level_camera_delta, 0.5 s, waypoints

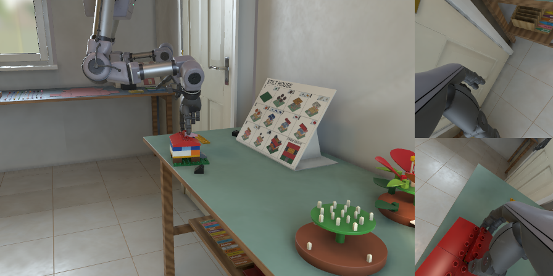R -76 330 1313, 6 97 -24, -20 25 95, 57, tips 15 10 124, 24 83 125, 5 82 125, -12 43 55, -28 40 51. L -216 277 1957, -49 85 20, -87 -48 -13, 96, tips 15 12 123, 26 -105 124, 5 -106 125, -16 -106 122, -39 -101 104. Base. Camera 428, 0 26 97, 100 0 0

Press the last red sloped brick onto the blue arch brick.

R498506498500500500485t504542489i498479496m500478494r500500500l500500500 L500500500500500500500l500499499 B500500500
